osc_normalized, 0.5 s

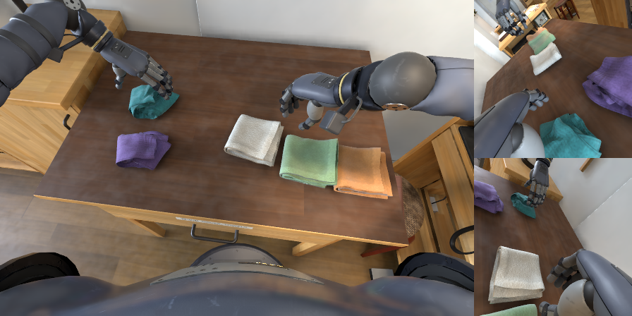R 433 -129 937, 7 6 -100, 76 64 9, 30, tips 15 24 125, 21 69 125, 4 69 125, -12 70 122, -27 72 109. L 574 258 870, 0 0 -100, 25 97 0, 96, tips 15 24 116, 21 -119 116, 4 -119 117, -12 -118 115, -28 -115 95. Base. Head 0 62. Camera 114 0 1347, 47 0 -88, 0 -100 0

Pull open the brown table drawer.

[0.000, 0.000, 0.000, 0.000, 0.000, 0.000, 0.38, 0.000, 0.000, 0.000, 0.000, 0.000, 0.000, 0.000, 0.000, 0.000, 0.000, 0.000, 0.000, 0.000, 0.000, 0.000, 0.001, 0.002, -0.277, 0.012, 0.004, -0.011, -1.00, 0.000, -0.032, 0.010, -0.001, 0.031, 0.018, -0.002, 0.022, 0.009, 0.000, 0.000, 0.000, 0.000, 0.000, 0.000, 0.000, 0.000, 0.000, 0.000, 0.000]
